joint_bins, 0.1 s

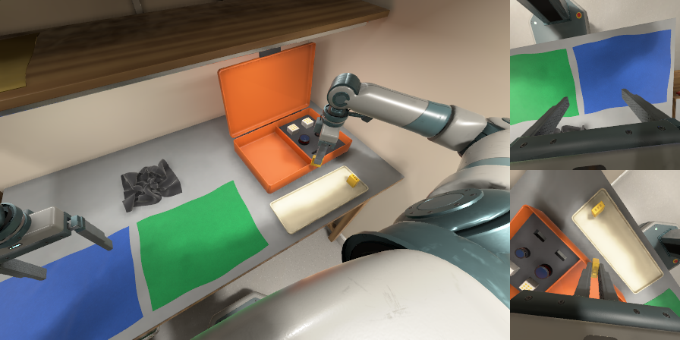R joints 24 72 -29 120 74 -95 -6, 446 -462 913, 0 1 -100, -68 73 0, 15. L joints 73 58 -79 134 81 -94 75, 439 268 959, 0 0 -100, 0 100 0, 128. Torso joints 756. Base. Head -28 52. Camera 121 -36 1474, 54 -29 -79, -47 -88 0

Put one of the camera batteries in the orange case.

131 127 127 123 128 128 111 23 128 128 128 128 128 128 128 255 128 128 128 128 128 128
